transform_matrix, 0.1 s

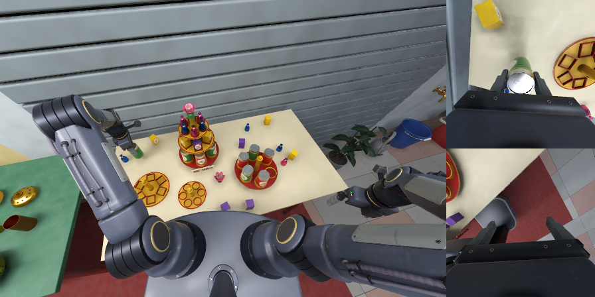R 177 -439 220, 0 0 -100, -32 -95 0, 110. L 503 472 101, 0 0 -100, -87 -50 0, 53. Base. Head 0 56. Camera 43 1 795, 56 0 -83, 0 -100 0
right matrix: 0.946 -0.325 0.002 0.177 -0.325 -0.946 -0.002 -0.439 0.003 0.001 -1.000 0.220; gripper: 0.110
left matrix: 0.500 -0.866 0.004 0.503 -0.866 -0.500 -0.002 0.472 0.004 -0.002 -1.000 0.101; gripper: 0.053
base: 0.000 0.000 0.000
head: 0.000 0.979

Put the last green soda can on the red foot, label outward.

right matrix: 0.946 -0.325 0.003 0.177 -0.325 -0.946 -0.001 -0.439 0.003 0.000 -1.000 0.220
left matrix: 0.499 -0.866 0.001 0.503 -0.866 -0.499 -0.003 0.472 0.003 0.000 -1.000 0.120; gripper: 0.048
base: 0.000 0.000 -0.001
head: -0.001 0.978
